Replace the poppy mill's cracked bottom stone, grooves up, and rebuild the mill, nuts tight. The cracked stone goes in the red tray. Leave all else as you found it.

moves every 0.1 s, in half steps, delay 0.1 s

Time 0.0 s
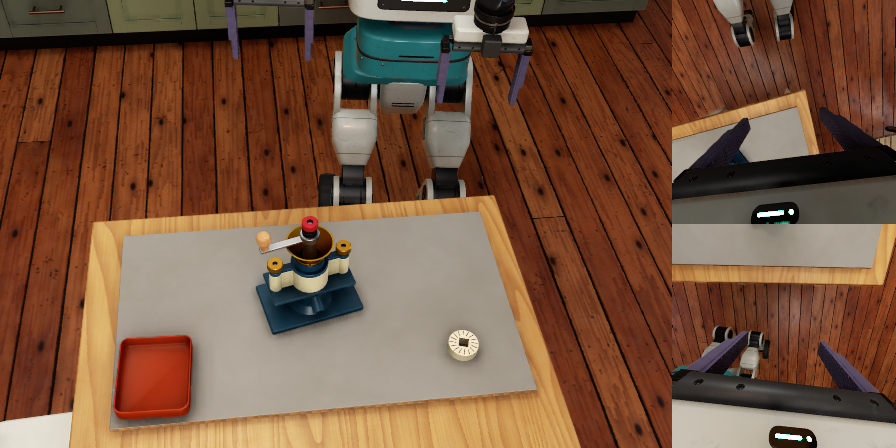C548 R481741571500600500400500502128e451689639 L580749550500600500600500498128e637695598

hold
R500498500
R500496500
R500490500e500490500 L500502500e503492497
R500484500e498482500 Le505488497
R500482500e498480500 Le507486496
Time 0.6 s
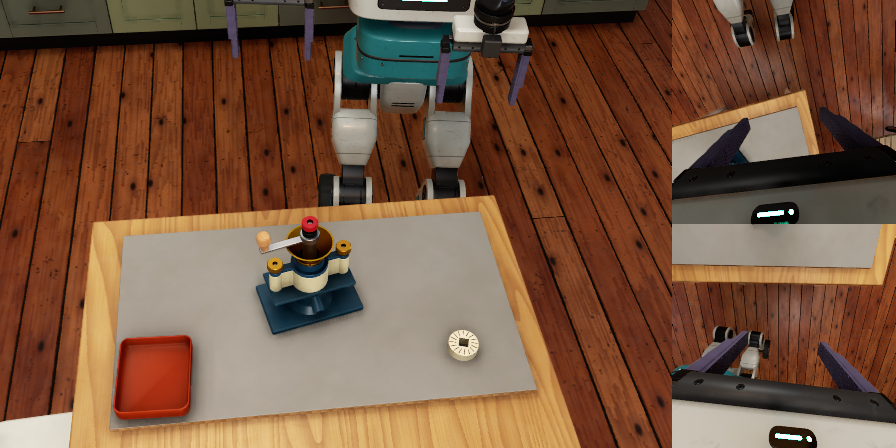C548 R481740571500600500400500502128e451688639 L580749550500600500600500498128e637694598

R500480500e500478500 Le507484496
R500474500e500472500 Le507480496
R500470500e500468500 Le507478494
R500466500e500466500 Le509476494
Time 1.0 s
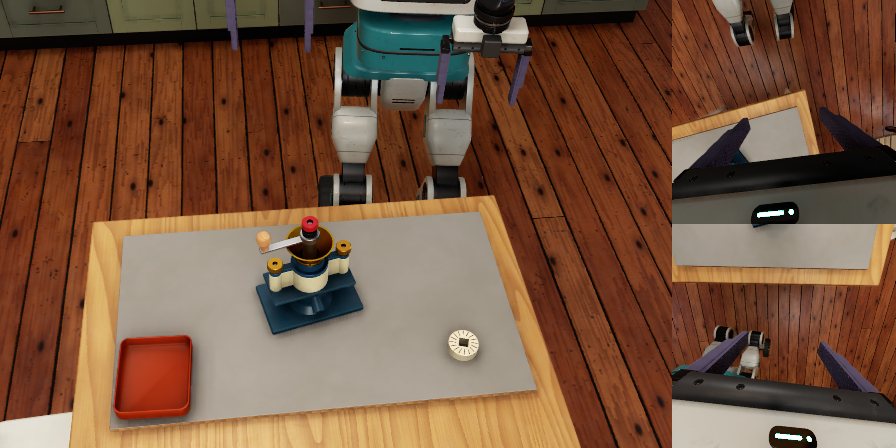C548 R481735571500600500400500502128e451682639 L580749550500600500600500498128e638690597

R500464500e500464500 Le509474494
R500462500e500462500 Le506474492
R500460500e500460500 Le506474492
R500458500e500460500 Le506472492
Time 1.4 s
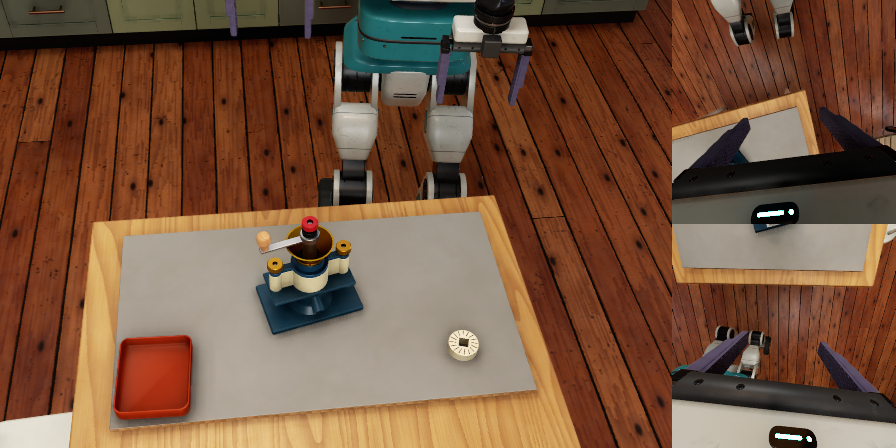C548 R481727571500600500400500502128e451674639 L580749550500600500600500498128e640685596

R500458500e500458500 Le506472492
R500458500e500458500 Le506472492
R500458500e500458500 Le504472493
R500458500e500458500 Le504474493
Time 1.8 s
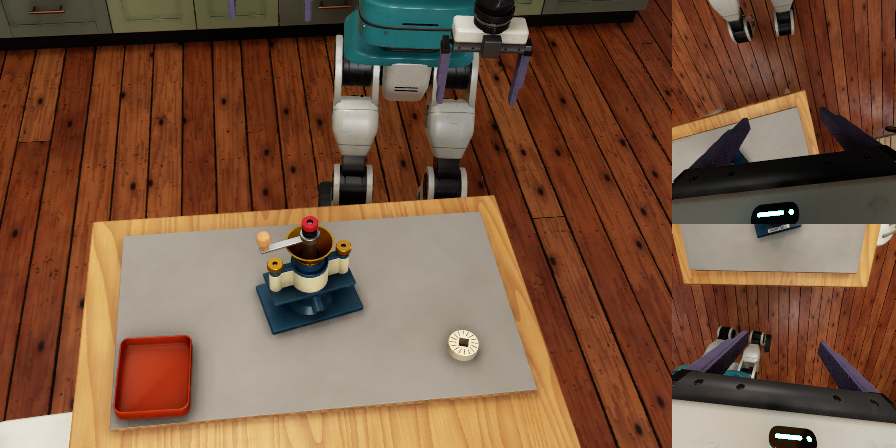C548 R481717571500600500400500502128e451665639 L580749550500600500600500498128e641678594

R500460500e500458500 Le504474491
R500462500e500458500 Le502472491
R500464500e498462500 Le503472493
R500466500e498466500 Le501478494
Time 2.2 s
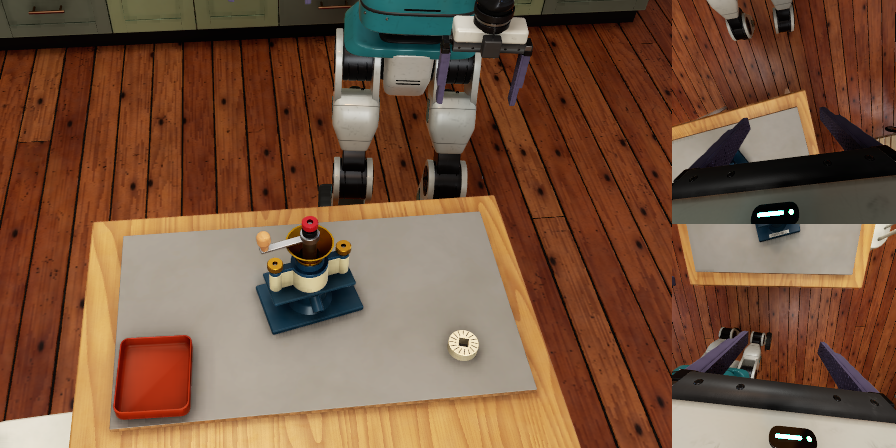C548 R481708571500600500400500502128e451656639 L580749550500600500600500498128e642672592

R500470500e500470500 Le501480494
R500474500e500474500 L500498500e501484496
R500478500e500476500 Le501486496
R500480500e500480500 Le501488496
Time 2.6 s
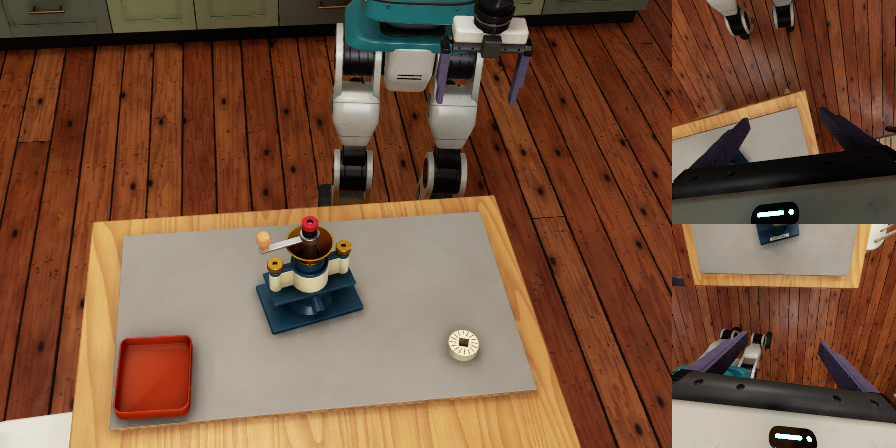C548 R481701571500600500400500502128e451649639 L580749550500600500600500498128e642668591

R500484500e500486500
R500490500e500492500
hold
hold
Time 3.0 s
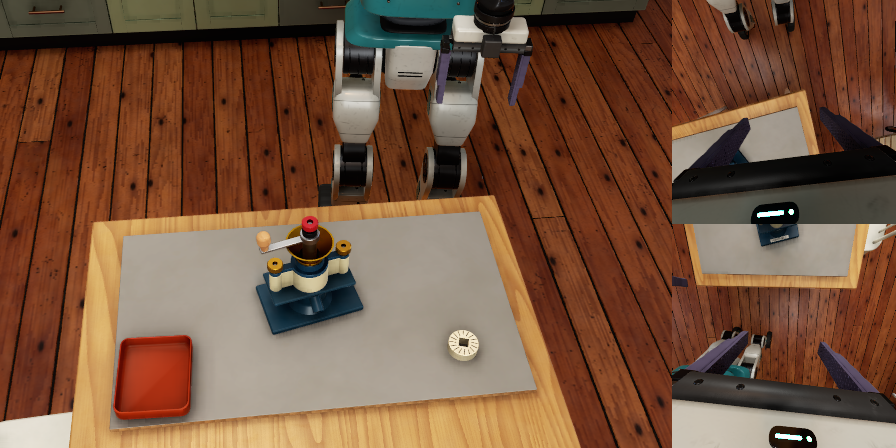C548 R481698571500600500400500502128e451645639 L580749550500600500600500498128e642666590

hold
hold
R495498503500502500500
R487498507500506498500
R480500511500508498500e490502519
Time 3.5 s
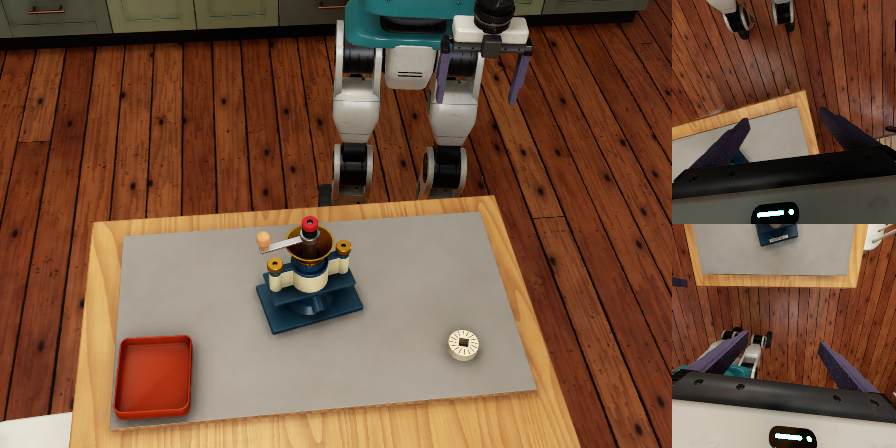C548 R481698571500600500400500502128e451645639 L580749550500600500600500498128e642666590

R475500514499512496500e489502525
R472500519499514494500e484506530
R467502524499516494500e479512536
R463506527501518494500e476516538
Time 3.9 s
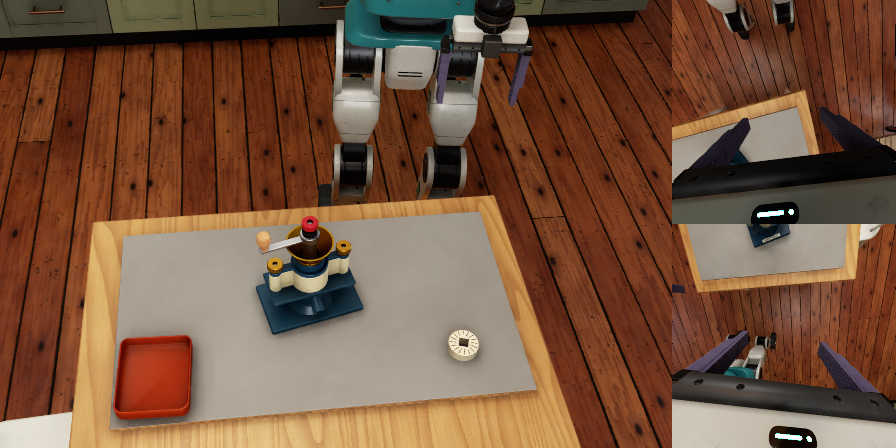C548 R475698575504600499401504512128e448647644 L580749550500600500600500498128e642666590

R462510531500520490500e475520541
R463514535501522487500e472524546
R465518537501522485500e472530546
R472524537503522485500e471536544
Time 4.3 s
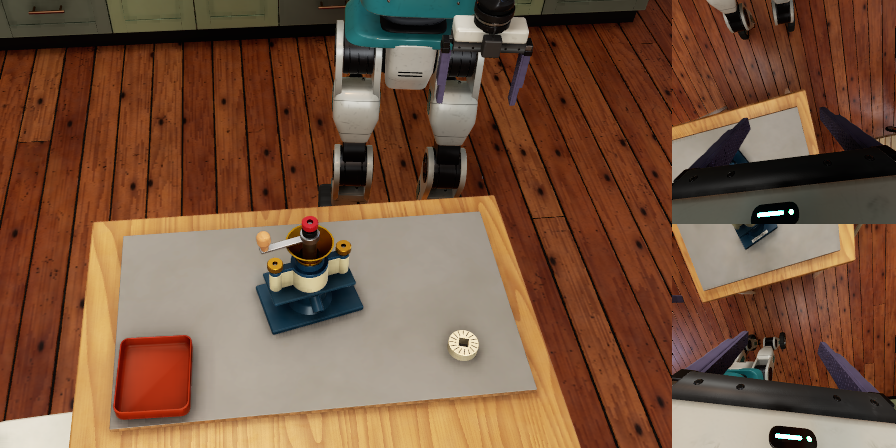C548 R466701583512599497405513528128e442651654 L580749550500600500600500498128e642666590

R478530538504520483500e471544542
R488534536505518478500e470550538
R497538533507516476500e471556533
R507542531507514476500e471560527
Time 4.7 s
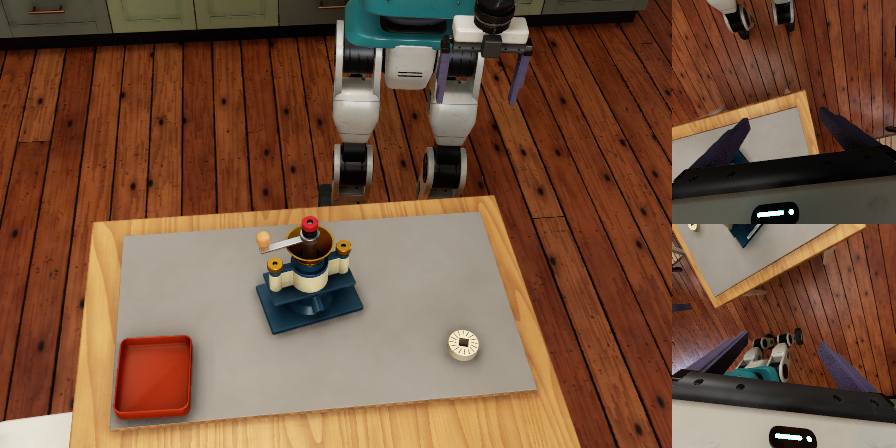C548 R463707590525597496412524541128e435662664 L580749550500600500600500498128e642666590

R521544528509510475500e474562520
R533544525511506475500e476566510
R542544521511502475500e479566499
R549540515511496477500e481568488
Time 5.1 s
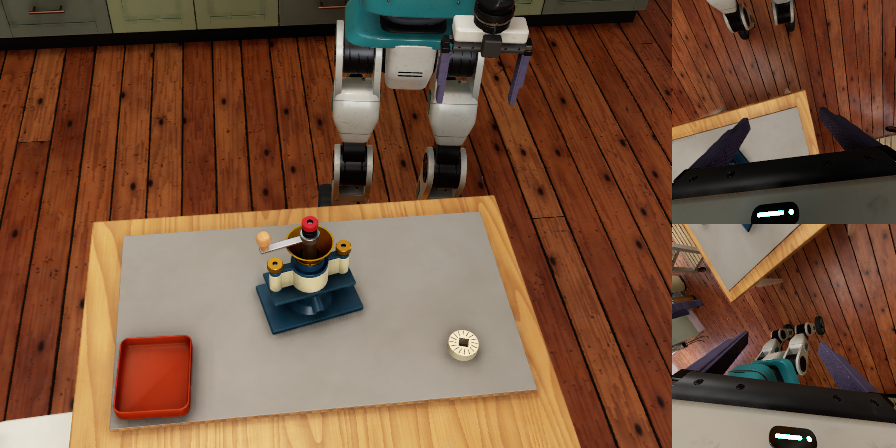C548 R468718597546589500423540550128e429676668 L580749550500600500600500498128e642666590

R554536512510492479500e482572477
R554536504509490484500e486566466
R550534495506486490500e489560451
R546534485503484495500e495554444
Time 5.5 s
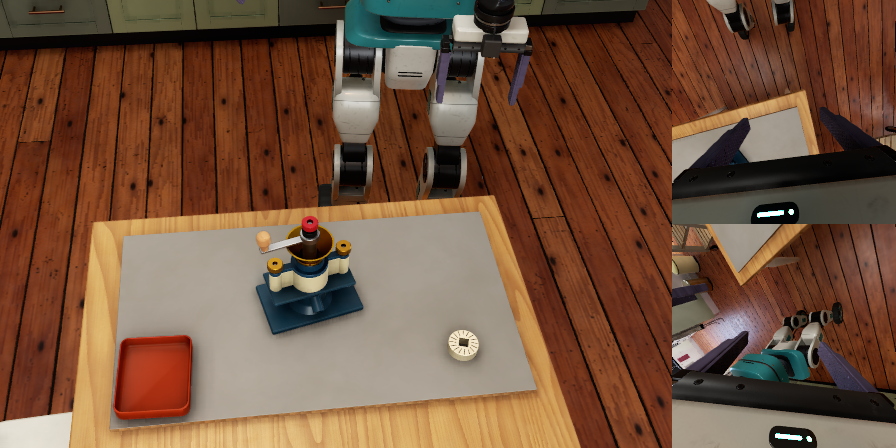C548 R480726598558581509426547549128e425691664 L580749550500600500600500498128e642666590

R540534476499482502500e500548436
R531534466496480509500e506536429 Le500498500
R525532457491480514500e509520424
R523528449488480519500e516508416
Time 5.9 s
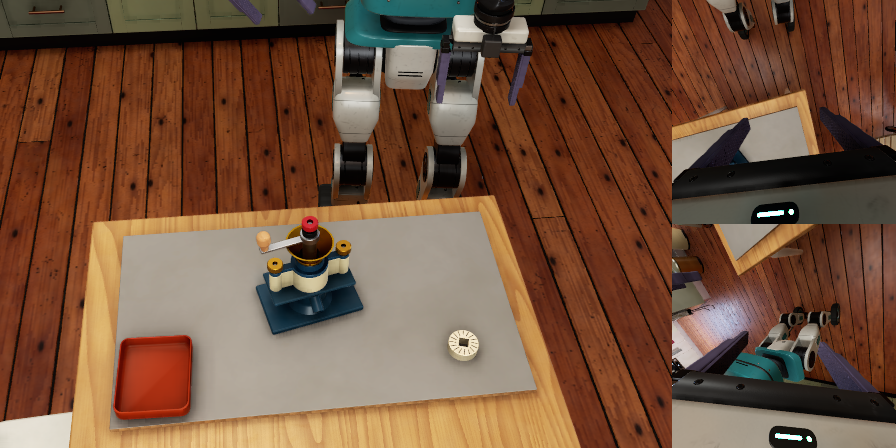C548 R488733592554583516419545537128e425702650 L580749550500600500600500498128e642665590

R521524448488480521500e519498422
R517518449487482524500e522490427
R513512450485484526500e523484433
R510506453485486526500e526478443 Le500500500
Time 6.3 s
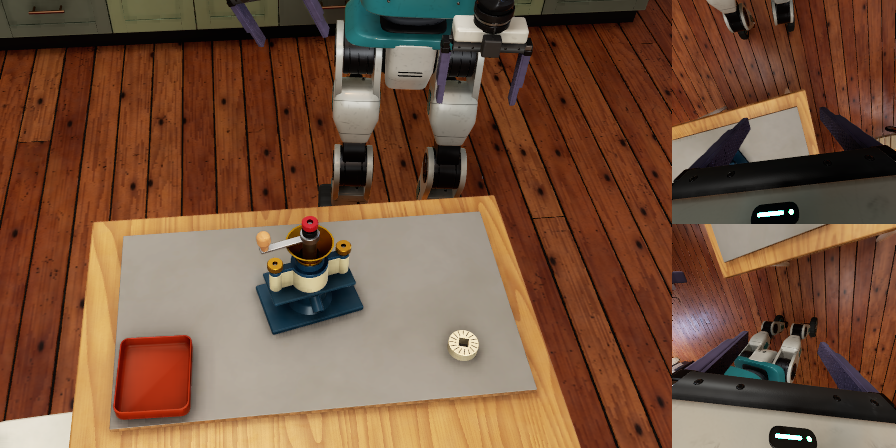C548 R492738581536592515408532520128e429702632 L580749550500600500600500498128e642666590

R508500455485486526500e525476449
R505496458487488524500e526470455
R502494463487490522500e524468464
R501492467488492521500e520476471
